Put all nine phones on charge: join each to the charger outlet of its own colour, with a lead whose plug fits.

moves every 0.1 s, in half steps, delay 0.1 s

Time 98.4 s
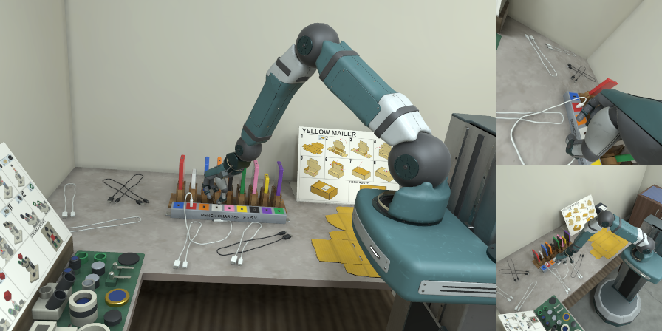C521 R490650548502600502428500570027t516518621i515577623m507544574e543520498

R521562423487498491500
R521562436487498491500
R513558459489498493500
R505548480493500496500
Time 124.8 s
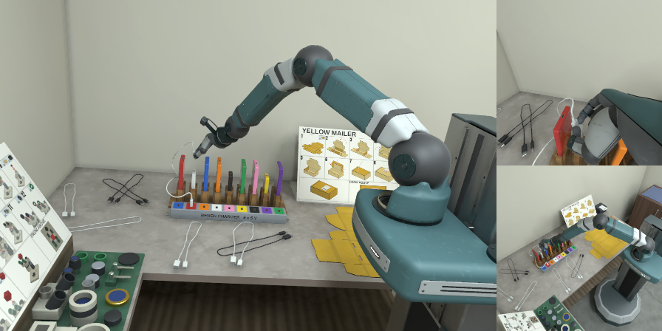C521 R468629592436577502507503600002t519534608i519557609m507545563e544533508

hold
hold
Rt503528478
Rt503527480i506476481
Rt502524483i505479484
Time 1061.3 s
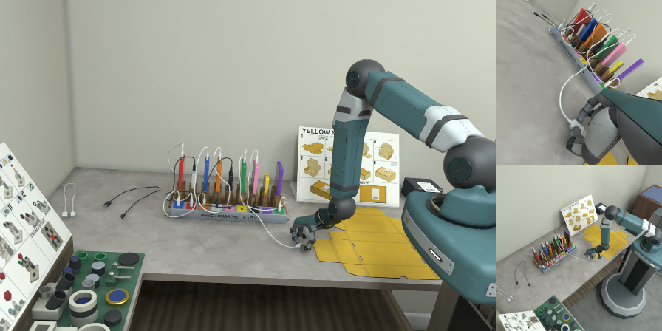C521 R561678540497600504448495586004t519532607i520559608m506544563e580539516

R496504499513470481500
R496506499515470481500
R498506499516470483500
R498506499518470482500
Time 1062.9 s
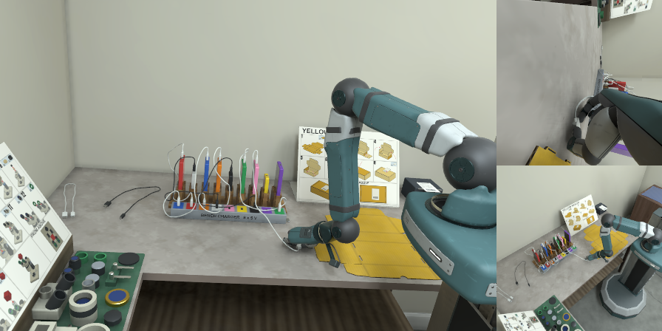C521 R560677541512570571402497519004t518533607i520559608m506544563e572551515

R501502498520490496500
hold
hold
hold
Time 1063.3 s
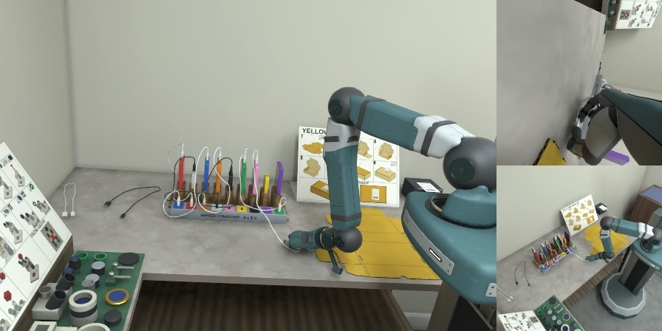C521 R560677541509561579401497513004t518533607i520559609m506544563e571557516

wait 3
Rt503524485i504476483
Rt504526482i505474480
R501496502t504527482
R501486502496502501500t504527481
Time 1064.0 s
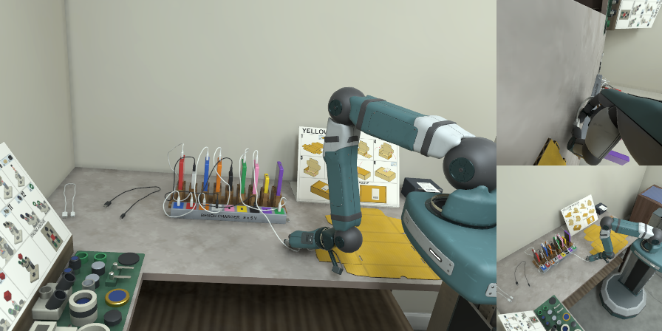C521 R560677541509561579401497513004t517533607i519559609m506544563e571557516

R501464502488506503500t504527482
R498448501481510506500t502524484i505477484m500501498
R488454503476512509500t501520487i504481487
R477470507475514514500t501516490i503484490
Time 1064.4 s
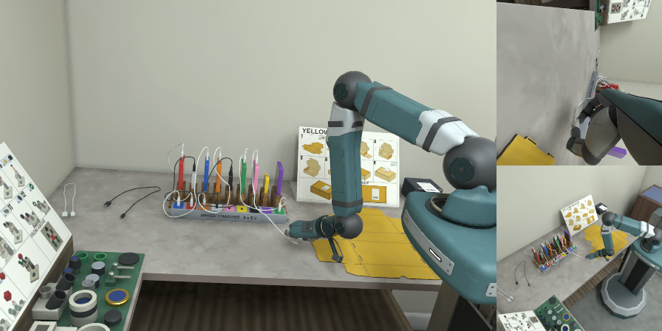C521 R559669541511569572402496519004t518532608i518558609m506545562e572547514

R471478508475516516500t501515491i503485491
R471478507475516516500m500500501
R471478507475516516500
R470478505475518514500
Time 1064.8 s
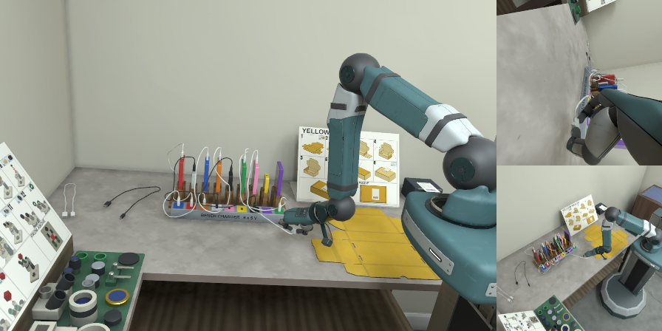C521 R553665542510582556406489532004t518532608i518558609m506545561e574535511

R470478505475518514500
R470478505475518514500
R470480505477518513500
R470480505477520513500
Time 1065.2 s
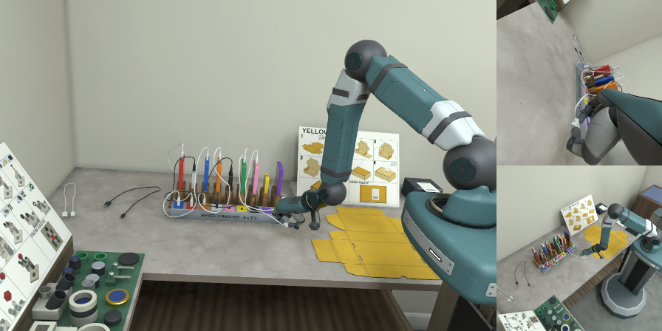C521 R547660543507592538413487547004t518532608i518558609m506545562e575527507

R470480505477520513500
R471480502476520511500
R470480503476520511500
R469480501476522511500
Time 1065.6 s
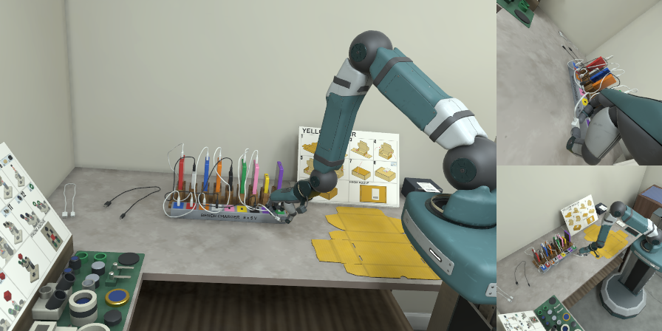C521 R540656543503598520422489562004t518532608i518558609m506545562e575522503

R469480501476522511500
R471482500480520510500
R482488501487512506500
hold
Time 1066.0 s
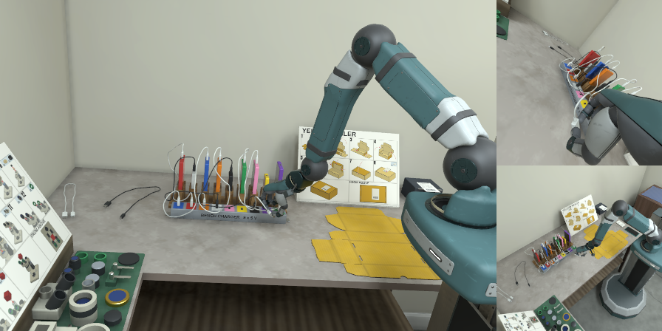C521 R534652542497600505434494575004t518532608i518558609m506545562e575518501

hold
hold
R462500511495508510500
R423500521489518518500
R409502523485520521500t501517490i504484490
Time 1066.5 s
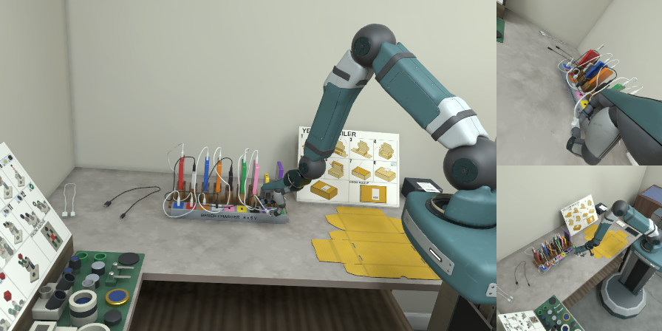C521 R530652543494600502436494577004t518532608i518558609m506545562e574519500

R410500520487520520500t501519488i504482488
R422502519487520520500t502522486i505479486
R437508521488520522500t502524484i505477484
R458514529490522522500t502527481i506475481
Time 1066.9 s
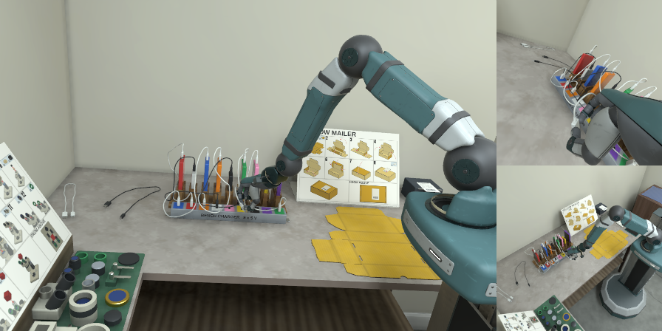C521 R511652548478597494450495586004t518532608i518558609m506545562e568525500

R479516535492524521500t503529479i507474478
R490518538494524523500t503528480i506475479
R497520538494524523500t502524484i505477483m500500499
R499522540494524523500t501520487i504481487m500501498
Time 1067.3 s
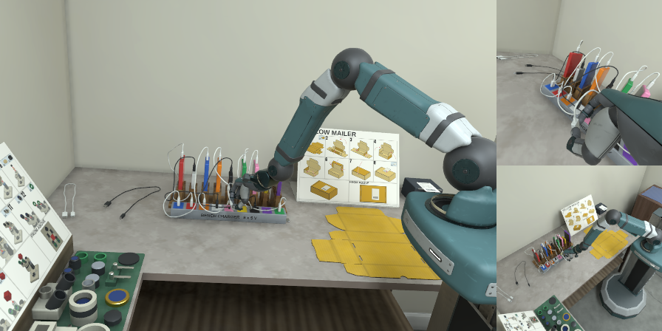C521 R504656555462592493467494594004t518532608i518558609m506545562e566533503

R497522540494524523500t500516490i503484490
R499520540494522523500i503485491m501500500
R500518535495520520500m500499501
R500510521497512511500
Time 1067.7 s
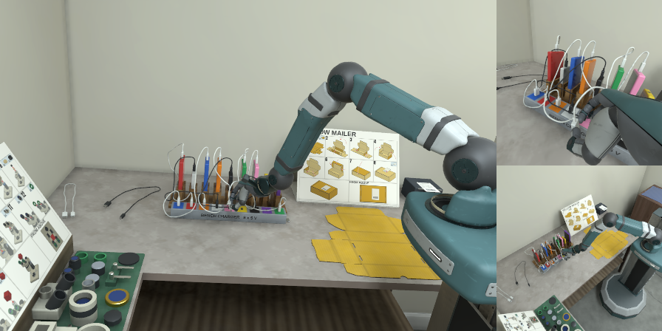C521 R503660564446584496485495599005t518532608i519558609m506546560e566542507

R502504508
hold
hold
R500500500
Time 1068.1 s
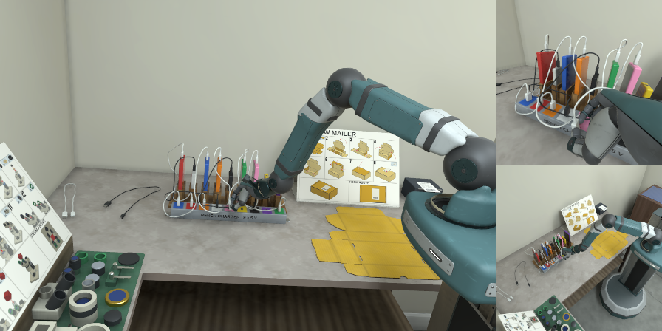C521 R503661567441581498491496599004t517532608i518558609m506545561e566544509

R499500502501500502500
R494504521503502503500t501515491m500500501
R491508540506504505500
R492508542506504505500
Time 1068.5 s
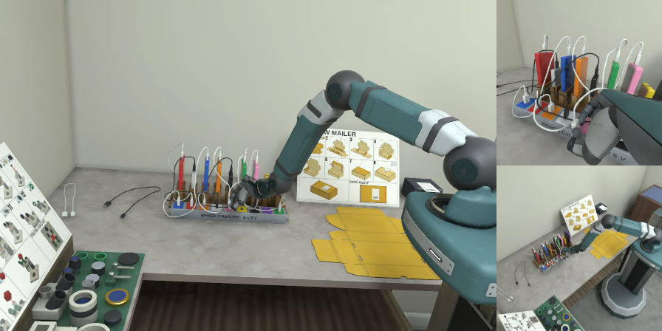C521 R502662570440580500492494599004t517532608i518558609m506545562e567546509

R494506531
R497506518502502501500
R500510506
R501508510
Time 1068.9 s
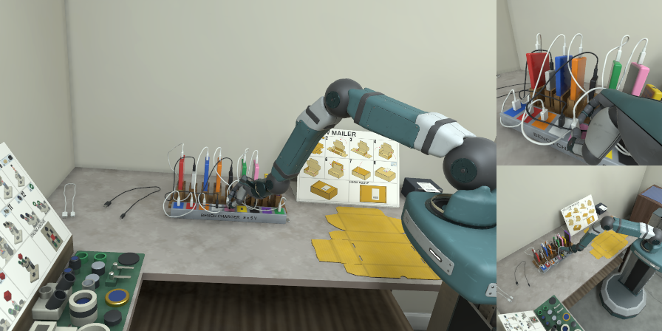C521 R500664576439579503493492599004t517532608i518558609m506545562e567551511

R499502517502500501500
R498500521504500501500
R499500519502502501500
R500500508494504500500
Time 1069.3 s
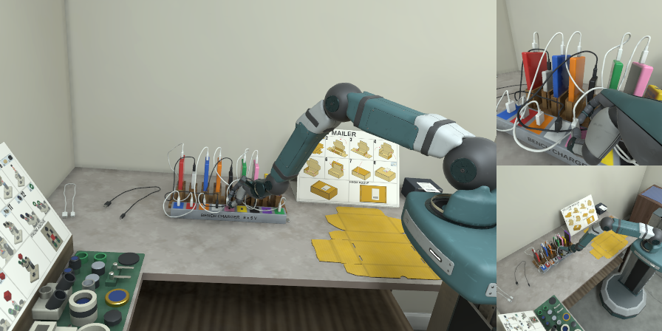C521 R500665579438579504494490599004t517532608i518558609m506545562e567554512

R503500497487506498500
R503500495483508499500
R503502495481510499500
R501504496487506500500
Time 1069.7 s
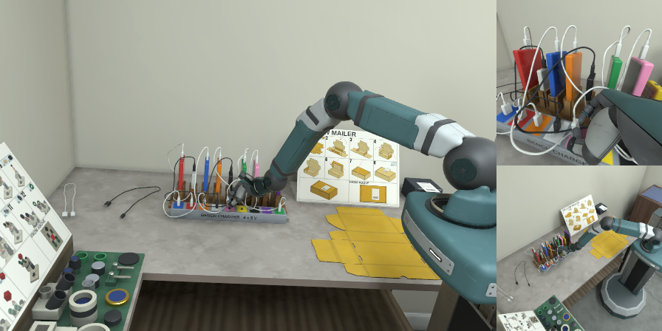C521 R500665579439579499499500600004t517532608i518558609m506545562e568553512

R501506498496502499500
hold
Rt502517490i504484489
Rt502520488i504481487
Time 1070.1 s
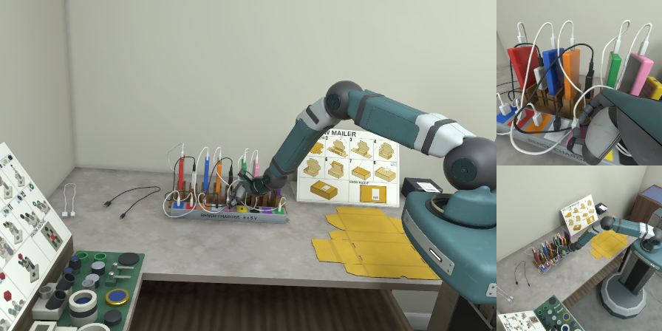C521 R501665579439579498501504600004t517532608i518558609m506545562e568553512

Rt503522486i505479485
Rt503526483i506476482
R502506499t503528480i506474479
R504506499t504529479i507473478
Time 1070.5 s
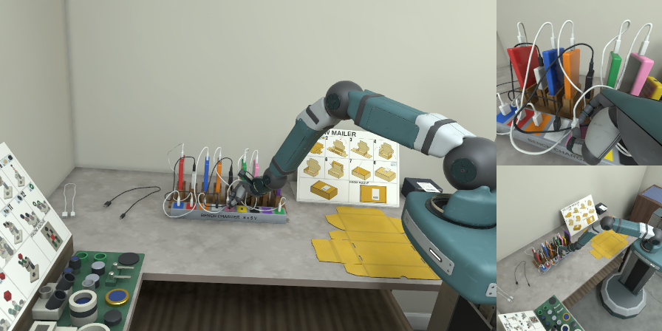C521 R501665579439579498501504600004t518532608i518558609m506545562e568553512

R508506500
R508506500
R506502500500502500500t502528480i506475480
R506502500499500498500i506474479
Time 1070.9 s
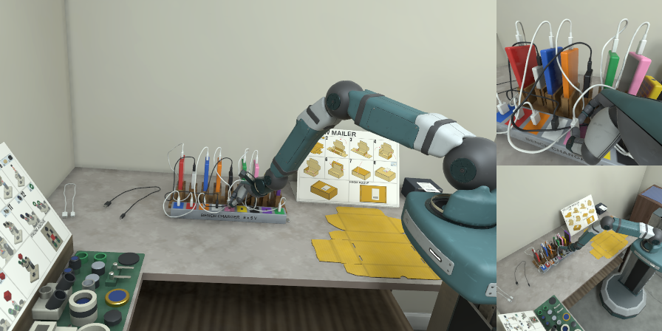C521 R502666579439579498501504600004t519532608i518558609m506545562e568553512

R506502500500496494500t503530478i507473478
R504502501502490487500
R501502502506486486500
R499502502511484486500t503528480i506476481
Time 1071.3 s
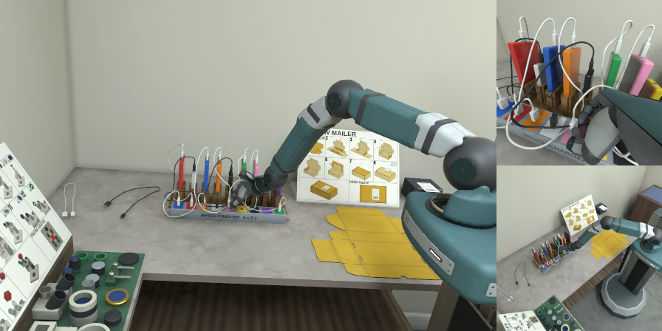C521 R502666579444583496497502600004t519532609i518557609m506545562e568552512

R501504502512488490500t503530477i507474478
R501504502510492497500
R502504499
R501504498
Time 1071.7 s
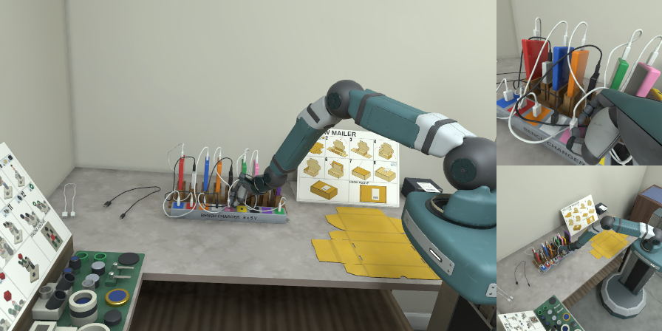C521 R502666579448586498489496599004t519532608i518557609m506545562e568552512

hold
R502504499
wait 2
R500502500
R500500500
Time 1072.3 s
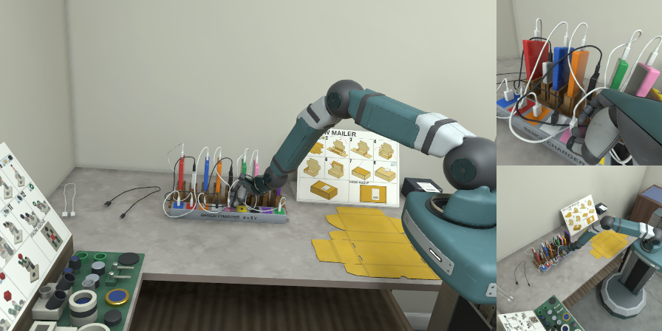C521 R502666579448586498489495599004t519532609i518557609m506545562e568552512

R499500498t502523485i505480485m500499503
Rt500510493i501495494m500499506
R497504497501500502500t499497497i499507498m500499510
R493506496t499495498i499509499m500499506
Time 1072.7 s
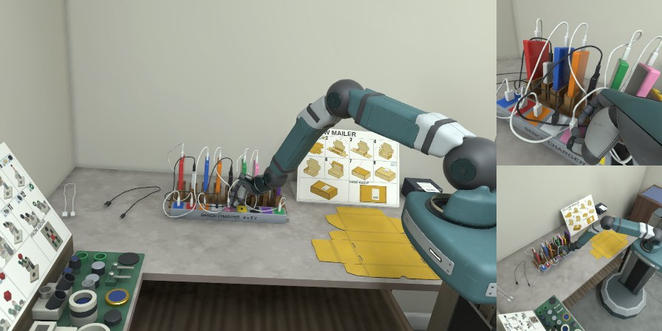C521 R502666579448586498489496599003t519532609i518557609m506544565e568552512

R493504498501500502500i499509500m500500503
Ri499505501m500500502
Rt500499500i500501500m500500503
Ri500499500
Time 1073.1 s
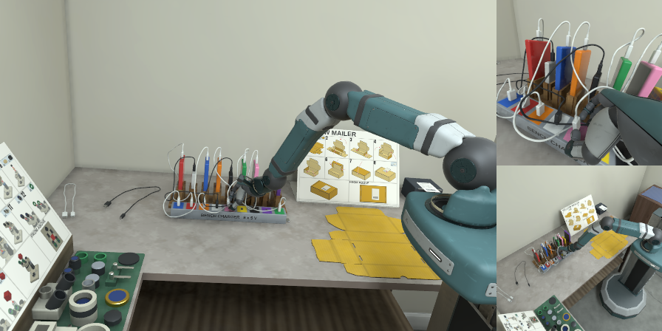C521 R501667578447585498489495599012t518528607i517567608m506544571e567553512

Rm500500502
R496498499
R491496498t500505500i501495500
hold
R498498499500500500500i501495500
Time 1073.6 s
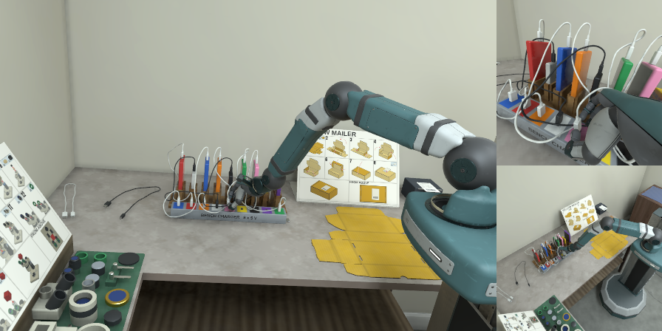C521 R500666578447585498489495599011t518528606i517565608m506543574e567553512

Ri500495500
Rt500499500i500499500
Rt500505497i501493496m500500499
Rt502513493i503486492m500500497
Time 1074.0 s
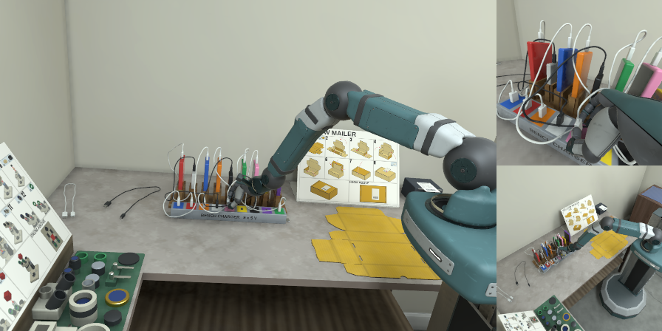C521 R500666578447585498488495599005t518532607i518561608m506543574e567553512

Rt502519489i504481488
Rm500500497
R502500501t502518490m500500497
R506502500499500498500i503480488m500500497
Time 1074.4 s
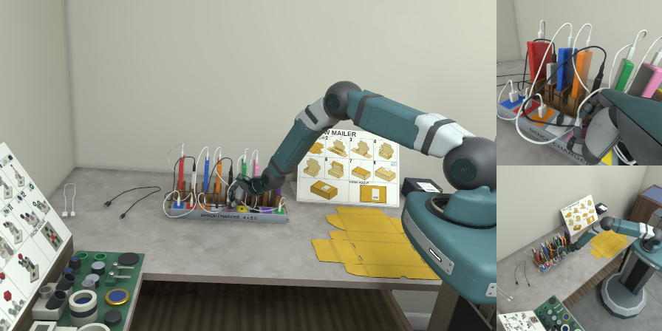C521 R500666578447585498488495599003t518533606i519560608m506543571e567553512

R508502500m500500497
R506502500499500498500t502519489m500500497
R504502501
Rm500500497
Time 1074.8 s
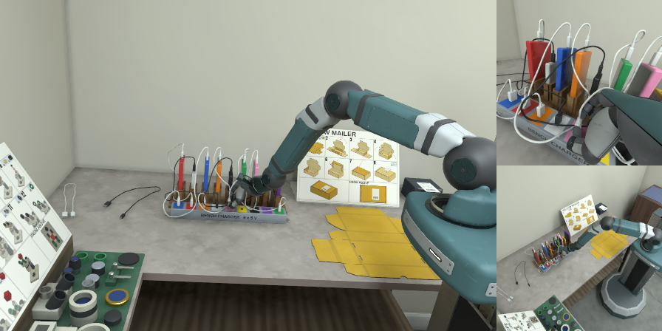C521 R501666578448585498488495599003t518533606i519560609m506544567e567552512

hold
hold
R504504499t503526482i505475480m500501498
R504506499t503527481i505473479
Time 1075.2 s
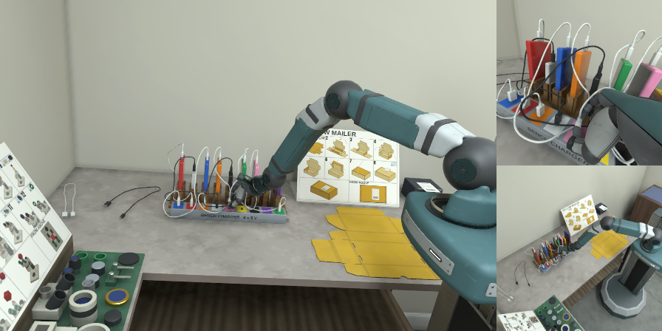C521 R501666578448585498488495599003t518533607i519560609m506544565e568552512

R502508499501498496500
R499508498500494494500t503528480m500501499
R501508498500502500500
R506510498498508509500
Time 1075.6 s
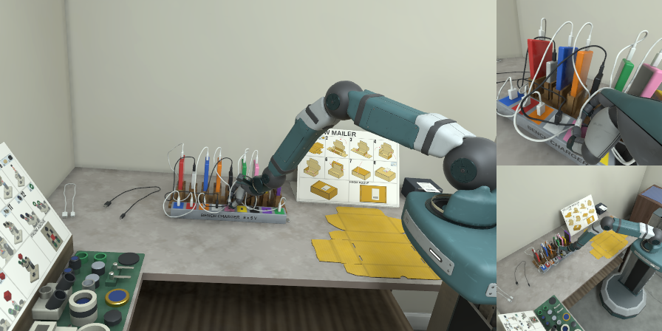C521 R501666578450586497486495599003t519534607i519560609m506545563e567553512

R504510499499504504500
R501512498499498496500
R501514498
R501516498
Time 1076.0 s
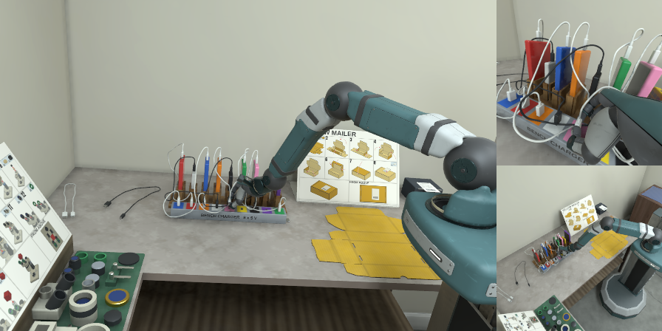C521 R501667578447585498489495599003t519534607i519560609m506545563e567553512

R501516498500500500500
R503516497
R503516497
R501518498
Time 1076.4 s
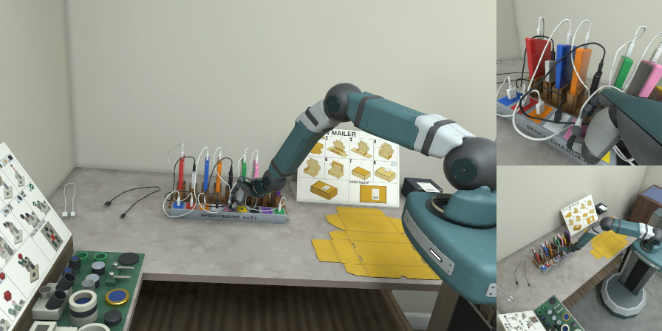C521 R501668578447585499488494599003t519534607i519560609m506545563e567554512

hold
hold
R501508498
R499500498500500500500i506472478
R499498498t501520488i504479485m500499503
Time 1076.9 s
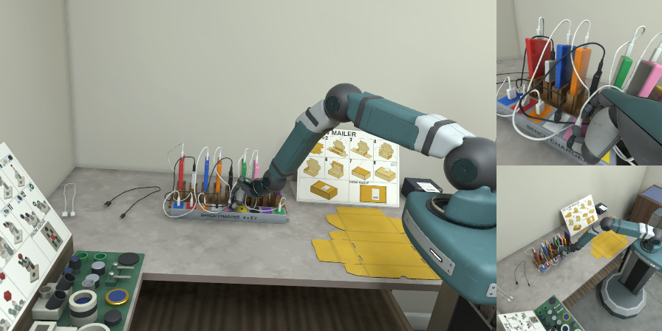C521 R501668578447585498488495599003t519534607i519560609m506545563e567554512

Rt500506496i501494494m500498507
Rt499494500i499506498m500500508
Rt499491501i499508499m500499508
Rt499490502i499508500m500500506
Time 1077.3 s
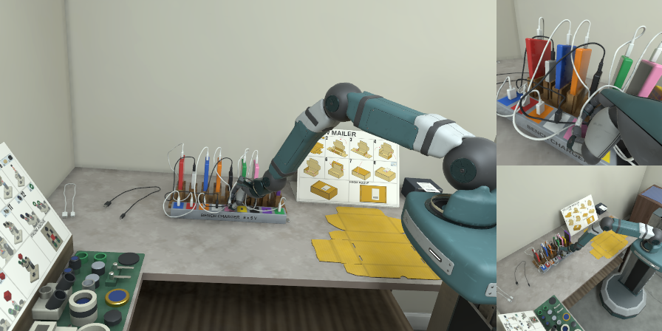C521 R501668578447585498488495599003t518534606i518561608m506544568e567554512

Rt499495500
Ri500501500
R504498499t500501499
R521486492i500499500
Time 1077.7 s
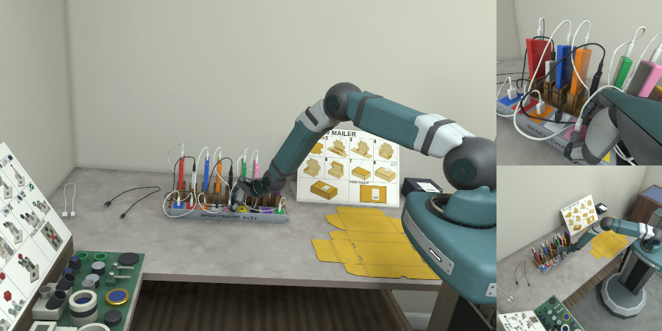C521 R501667578447585499488494599016t517525607i517569608m506544574e567554512

R536476479500502500500
R529480458500500500500
R514490440500496500500
R502496430500492500500
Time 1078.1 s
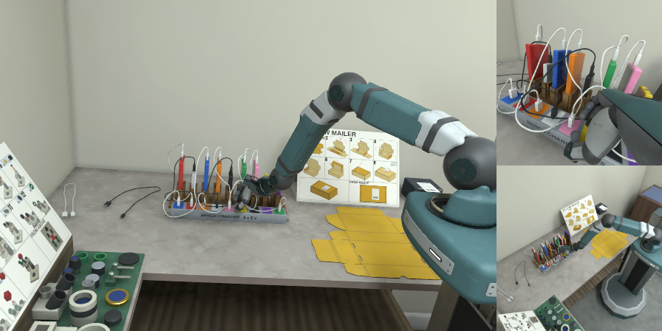C521 R507664573447585499489494599014t517526607i517568608m506544574e569546511

R502496430500492500500
R504494430500492500500
R505494434500492500500
R500496458
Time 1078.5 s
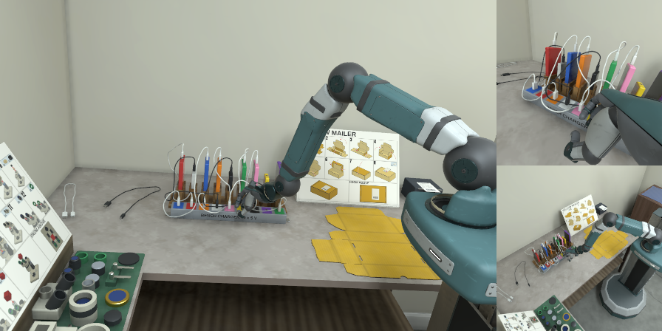C521 R508662558447585497483494598014t518526607i517568608m506544574e566540507

hold
R498502499498500499500
hold
hold
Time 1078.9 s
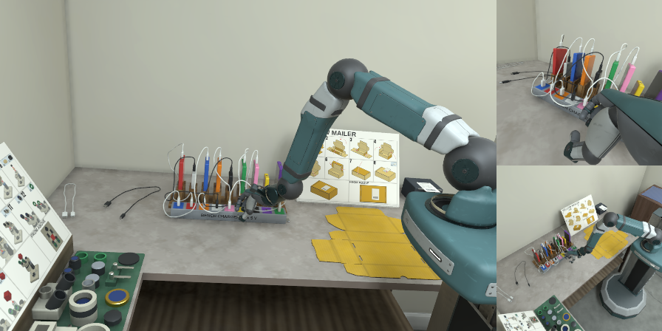C521 R508662553448585495481494598014t518526607i517568608m506544574e566538505

hold
hold
R541484496502504499500t500504500i500495500
R579466493504508499500
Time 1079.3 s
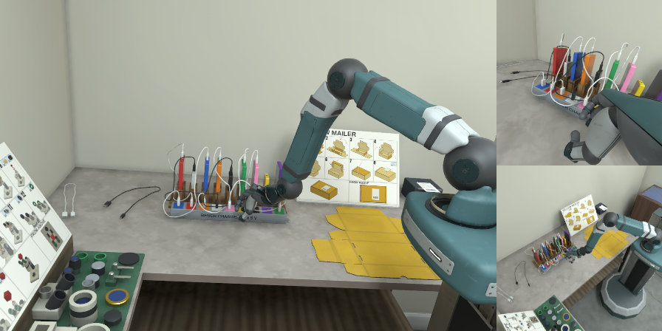C521 R509662553448585495482494598014t518526607i517568608m506544574e566538505

R595460489504510499500t500504500i501495500
R592462486504510499500t500503500i501495500
R589464484504510499500i501495500
R591464482504510499500t500498500i501495500
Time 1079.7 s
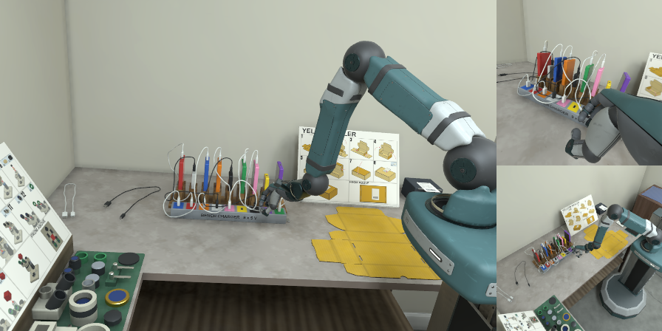C521 R529653550448585502489491599007t518531607i518562608m506544574e573528506

R591462477503510497500t500496500i500495500
R582464476503510497500i500495500
R549478483i500495500
Ri501495500
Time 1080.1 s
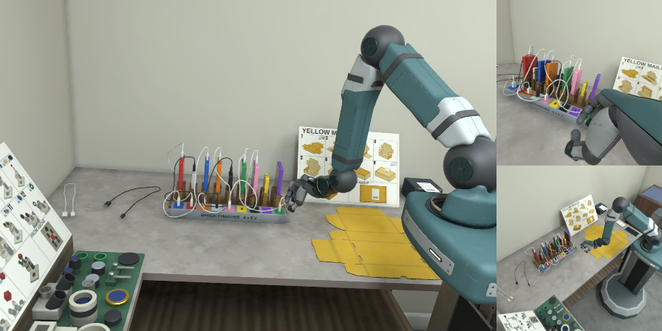C521 R547645545449586507495489599007t517528607i519556608m506544574e582518506

R500500500t500504499i500497498
Rt501514495i502490493m500500497
Rt500505500i500498500m499500500
Rt500504501m500500501
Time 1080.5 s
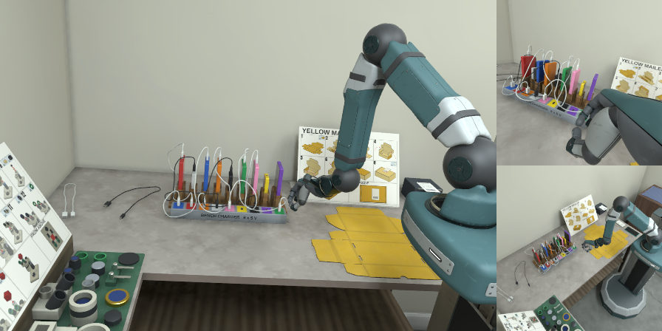C521 R548645545449586507496489599000t518535605i520549605m506544573e583517506

Rt500501502i499503503
Rt500503501m500500501 B504500500
Rt500505500 B511500500
Rt500505500 B520500500
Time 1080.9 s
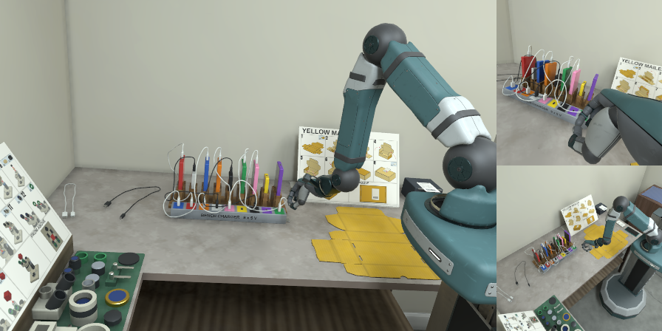C521 R547645545449586507496489599000t518537607i519551608m506543575e583517506

Rt500505500 B528500500
Rt501506497i501495497m500500499 B535500501
Rt500502498i500497498m500500497 B542500501
B549500501
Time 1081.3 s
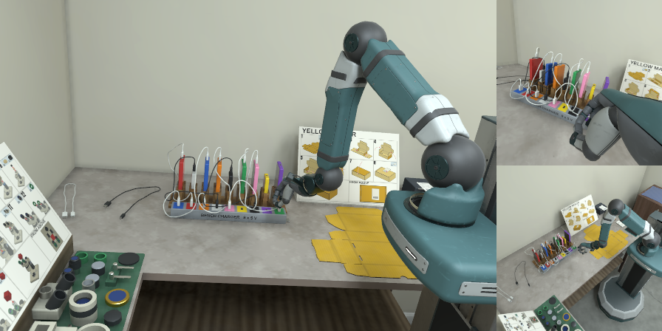C521 R534645544449586507495489599000t518541607i519551608m506544574e571517505

Ri500498499m500500497 B554500500
Rm500500497 B559500500
Rm500500497 B563500500
Rm500500497 B566500501
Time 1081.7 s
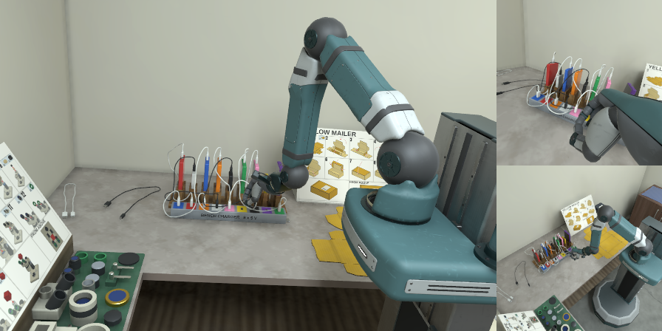C521 R509645543449586507495489599000t517540606i519551607m506544570e548517504

Rt500501499 B568500501
B570500501
B571500501
R500500500 B570500501
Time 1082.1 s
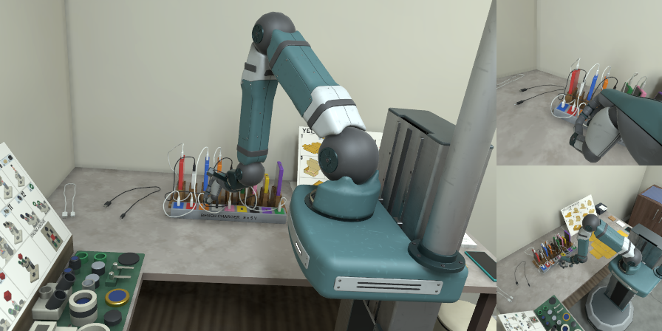C521 R478645541449586507495489599000t517539606i519551607m506544568e518517502

B568500500
Ri500499499 B565500500
B562500500
B558500501
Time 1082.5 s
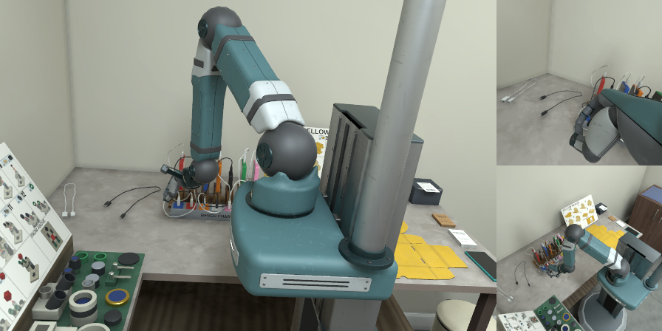C521 R449645539450586507495489599000t517539606i519551607m506544568e488517500

B553500501
B547500501
B540500500
B533500500
